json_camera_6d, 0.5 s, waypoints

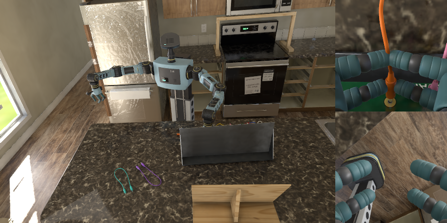R -567 -80 1997, 8 84 54, -75 -30 58, 36, tips 19 -26 111, 19 26 111, -19 26 110, -19 -26 110. L 279 204 1653, 8 84 54, 100 -8 -3, 0, tips 19 4 106, 19 -6 107, -19 -10 107, -19 10 107. Base. Camera 1146, -8 -84 -54
{"right": {"position": [-0.567, -0.080, 1.997], "rotation": [-0.651, 0.452, -0.610, -0.755, -0.300, 0.583], "gripper": 0.036, "thumb": [0.019, -0.026, 0.111], "index": [0.019, 0.026, 0.111], "middle": [-0.019, 0.026, 0.110], "ring": [-0.019, -0.026, 0.110]}, "left": {"position": [0.279, 0.204, 1.653], "rotation": [-0.017, -0.536, 0.844, 0.996, -0.080, -0.032], "gripper": 0.000, "thumb": [0.019, 0.004, 0.106], "index": [0.019, -0.006, 0.107], "middle": [-0.019, -0.010, 0.107], "ring": [-0.019, 0.010, 0.107]}, "base": [0.000, 0.000, 0.000]}

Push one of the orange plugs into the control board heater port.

{"right": {"position": [-0.567, -0.080, 1.997], "rotation": [-0.651, 0.452, -0.610, -0.755, -0.300, 0.584], "gripper": 0.036, "thumb": [0.019, -0.027, 0.111], "index": [0.019, 0.026, 0.111], "middle": [-0.019, 0.026, 0.110], "ring": [-0.019, -0.026, 0.110]}, "left": {"position": [0.277, 0.212, 1.639], "rotation": [-0.015, -0.534, 0.845, 0.996, -0.080, -0.033], "gripper": 0.000, "thumb": [0.019, -0.007, 0.097], "index": [0.019, 0.012, 0.090], "middle": [-0.019, 0.007, 0.091], "ring": [-0.019, -0.007, 0.091]}, "base": [0.000, 0.000, 0.000]}
